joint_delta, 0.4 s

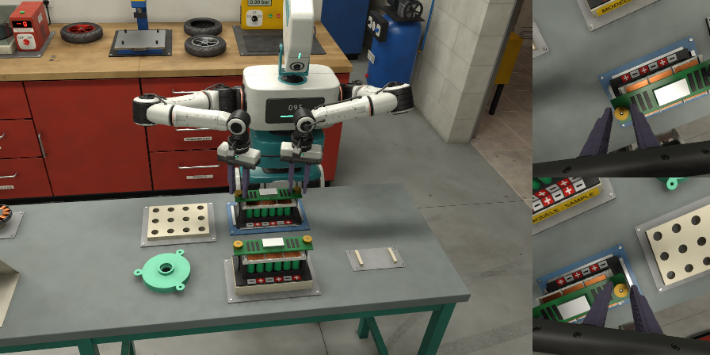R joints 110 57 -97 128 -75 91 -79, 344 -213 117, 0 0 -100, -51 -86 0, 34. L joints 116 11 -101 107 113 -78 77, 344 -15 115, 0 0 -100, -25 -97 0, 35. Torso joints 336. Base. Camera 1621 -345 1094, -80 14 -58, 14 99 4

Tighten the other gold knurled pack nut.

R461503541499490519015500 L560482440499553558956500 T501 B500500500
